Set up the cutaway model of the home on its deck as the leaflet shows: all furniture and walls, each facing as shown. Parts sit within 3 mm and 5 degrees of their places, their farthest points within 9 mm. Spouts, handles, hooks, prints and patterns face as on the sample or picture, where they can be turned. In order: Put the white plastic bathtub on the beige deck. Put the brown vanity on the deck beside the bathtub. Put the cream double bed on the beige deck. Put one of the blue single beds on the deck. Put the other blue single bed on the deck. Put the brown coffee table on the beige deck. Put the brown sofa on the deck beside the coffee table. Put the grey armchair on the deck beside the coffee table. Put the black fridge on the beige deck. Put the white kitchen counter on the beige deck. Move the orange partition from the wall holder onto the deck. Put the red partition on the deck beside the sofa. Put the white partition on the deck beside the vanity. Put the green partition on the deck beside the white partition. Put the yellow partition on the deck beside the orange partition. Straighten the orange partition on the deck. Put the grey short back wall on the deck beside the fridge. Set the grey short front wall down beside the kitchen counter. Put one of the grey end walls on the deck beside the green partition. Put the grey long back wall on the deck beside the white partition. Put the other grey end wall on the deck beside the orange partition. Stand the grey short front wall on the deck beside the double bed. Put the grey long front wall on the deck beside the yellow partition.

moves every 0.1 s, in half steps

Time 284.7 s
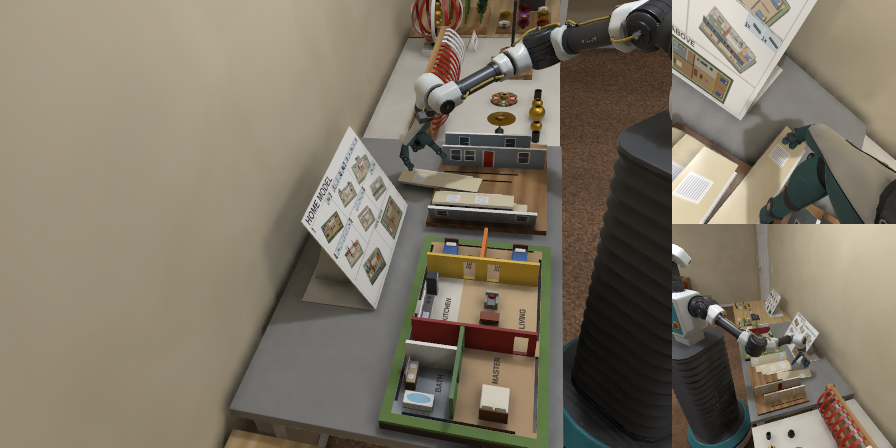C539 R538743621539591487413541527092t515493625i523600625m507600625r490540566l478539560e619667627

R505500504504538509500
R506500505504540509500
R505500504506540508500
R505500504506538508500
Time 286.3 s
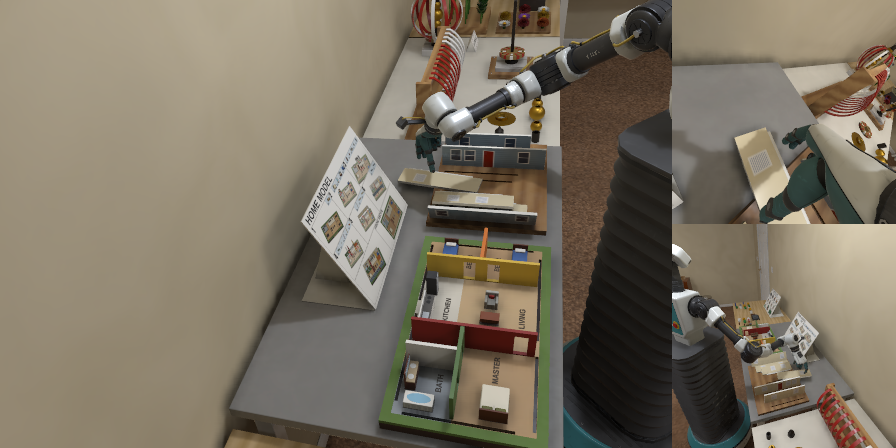C539 R539747625502599486485514598092t515493625i523600625m507600625r490540566l478539560e623684617

R504500499510540500500
R503500501510540500500
R503502501510540498500
R501502502510538498500
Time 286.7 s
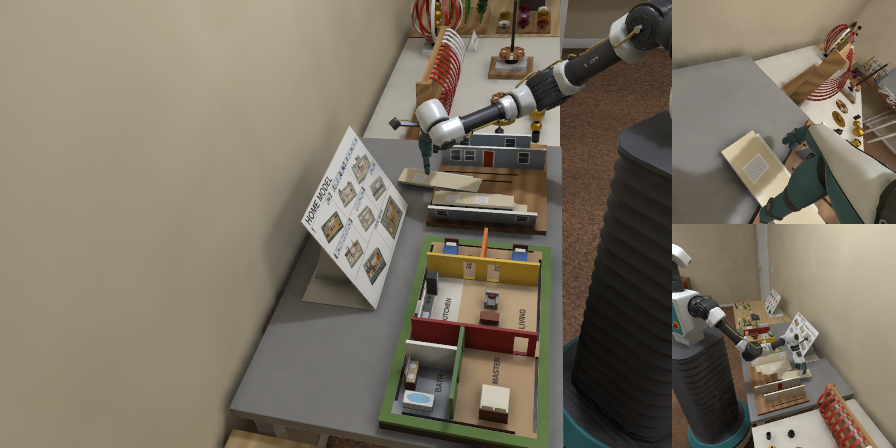C539 R539748626499600493513507599092t515493625i523600625m507600625r490540566l478539560e618690608

R501506502510538498500
R501512502509534499500
R502524499508526497500
R502530499506518498500
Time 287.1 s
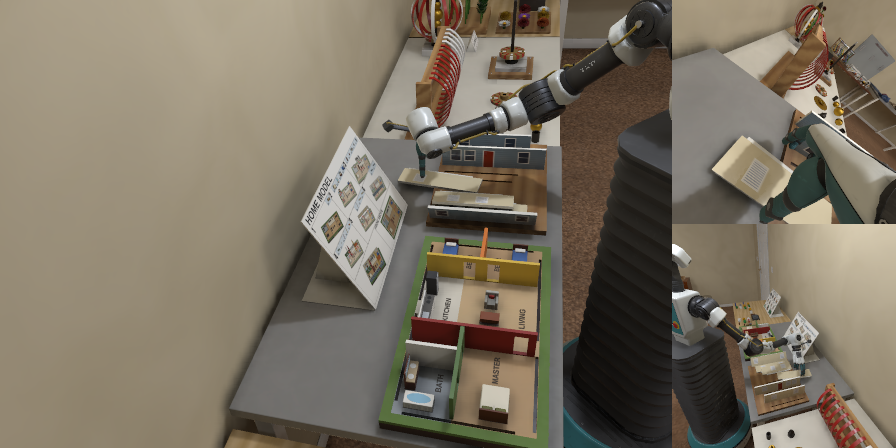C539 R539751626500600499536501593092t515493625i523600625m507600625r490540566l478539560e611692597

R503520498
hold
hold
R502516499498500501500
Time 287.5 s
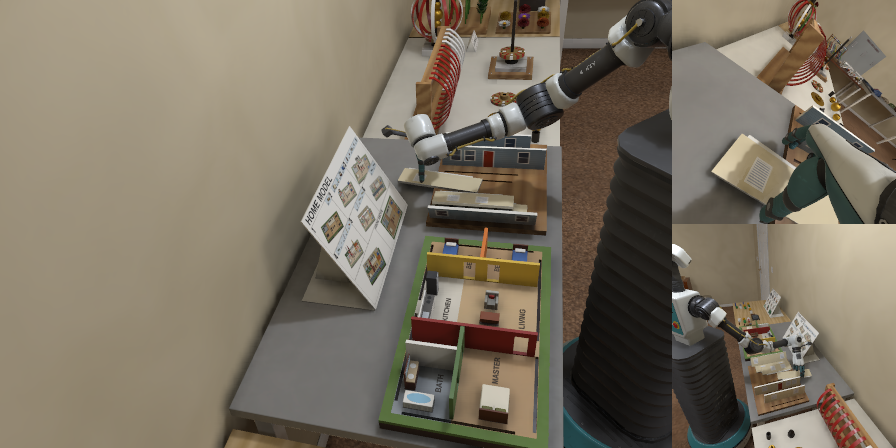C539 R539754626500600501539499592092t515493625i523600625m507600625r490540566l478539560e609693594

R499534498
R499536496
R501524497
R503512498
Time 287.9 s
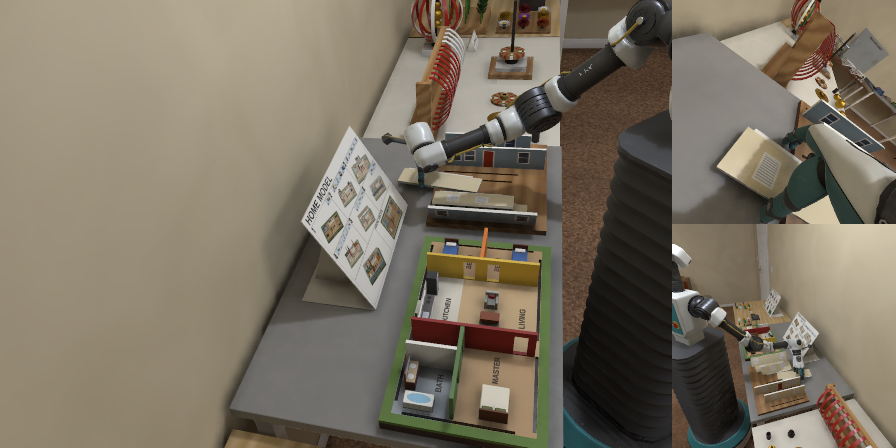C539 R538761626500600500539500592092t515493625i523600625m507600625r490540566l478539560e607693589

hold
R502496499
hold
hold
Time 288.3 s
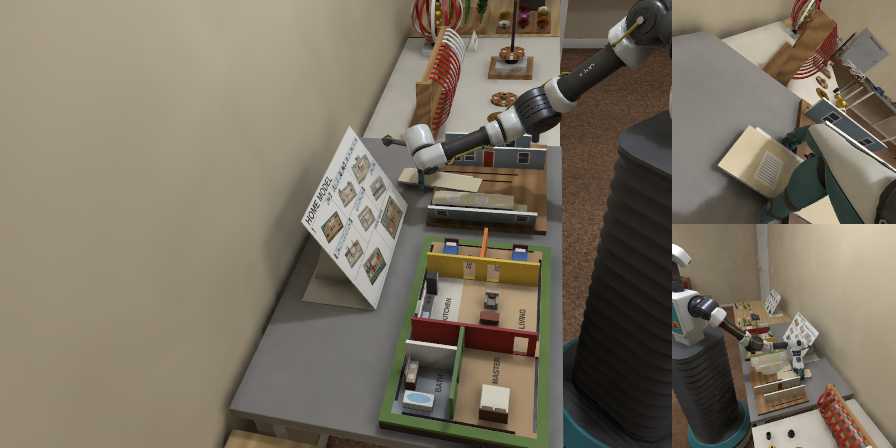C539 R538762626500600500539500592092t515493625i523600625m507600625r490540566l478539560e606693588

hold
Rt500504500i500495500m500495500
R504496499500502500500
Ri500495500m500495500
Rt500503500i500495500m500495500
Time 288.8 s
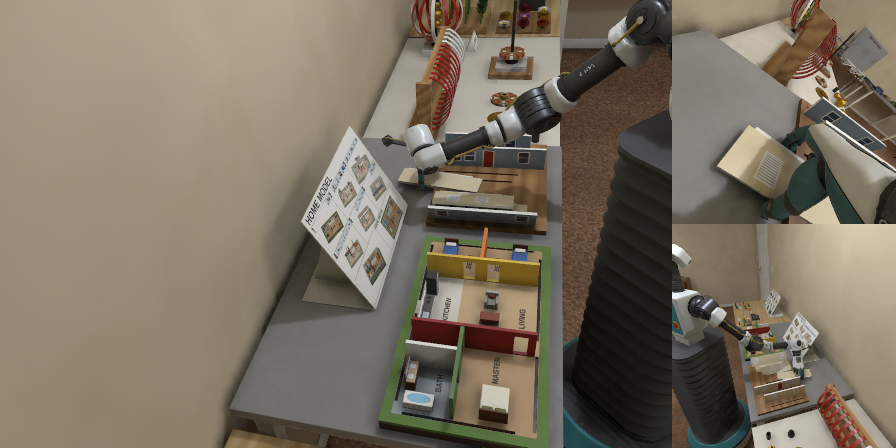C539 R539762626500600500540500592083t515497625i523595625m507596625r490540566l478539560e606693588

Rt500503500i500495500m500495500
Rt500503500i500495500m500495500
Rt500503500i500495500m500495500
Rt500498500i501500500m500495500
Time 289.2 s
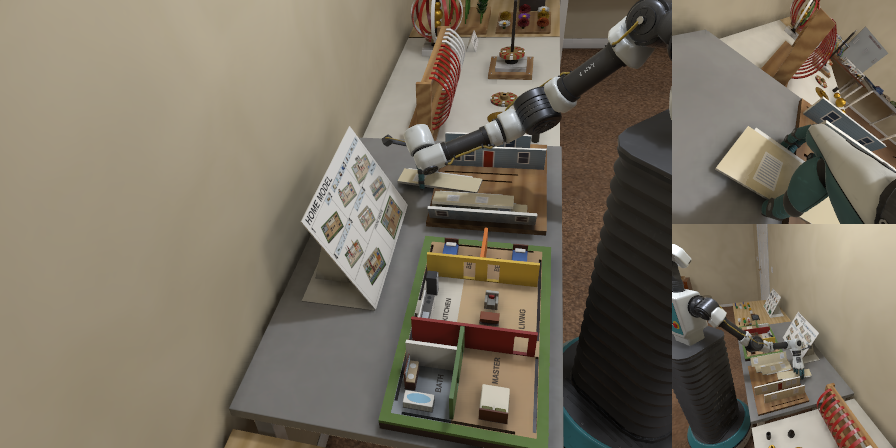C539 R539762626500600500540500592075t515499625i523589625m506590625r490540566l478539560e606693588

Rt500504500i500498500m500498500
Rt501516501i500494500m500495499r500501498l500500498
Rt502527500i499488500m500490499r500500497l501500497
Rt501527499i499487500m499488498r500500497
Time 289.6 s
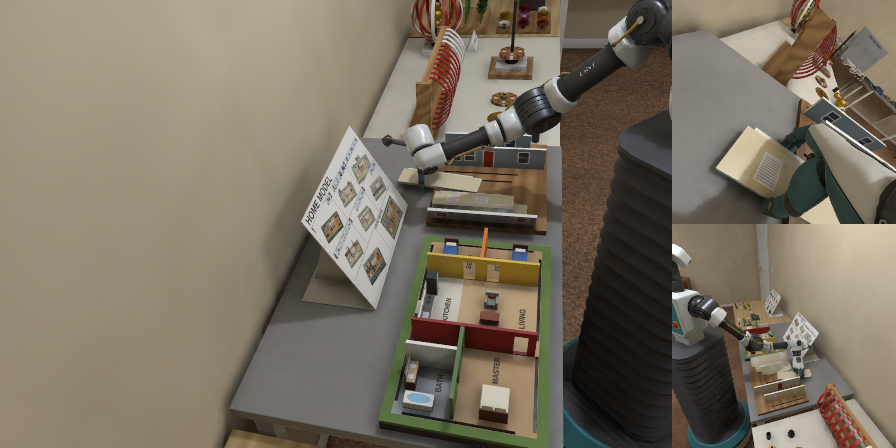C539 R539762626500600500540500592072t515502625i524589625m507589625r490540564l479539558e606693588

Rt501527498i499485499m499486498r500500497l501501497
Rl501499497
Rt502521499i499485500m500495500
Ri499487500
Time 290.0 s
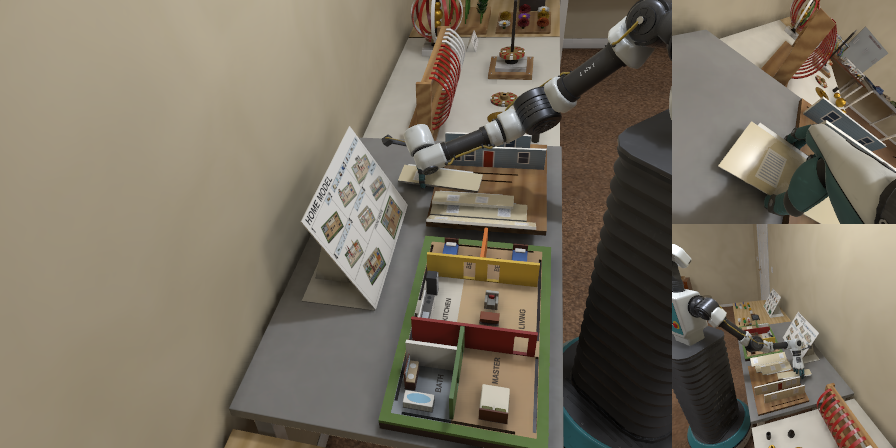C539 R539762626500600500540500592062t514506625i524586625m506580624r490540561l479539555e606693588

hold
Rm500496499
hold
hold
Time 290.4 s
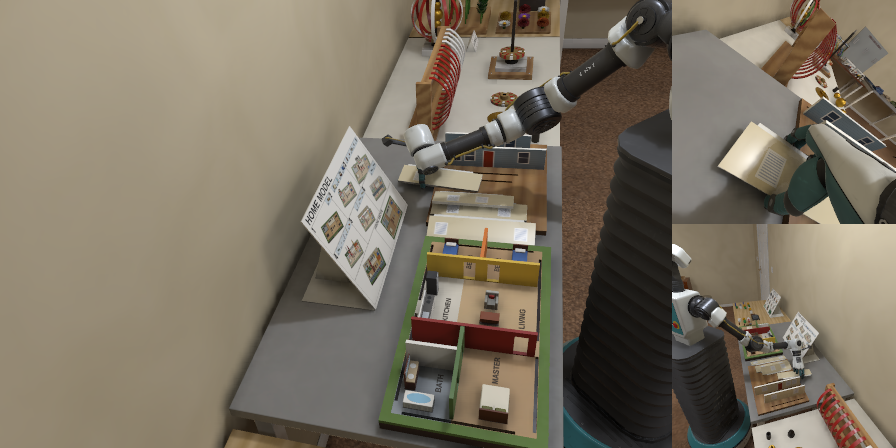C539 R539762626500600500540500592062t515506625i524586625m506580624r490540561l479538554e606693588

hold
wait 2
R502476499
R501456494500498500500
R500434476500490500500
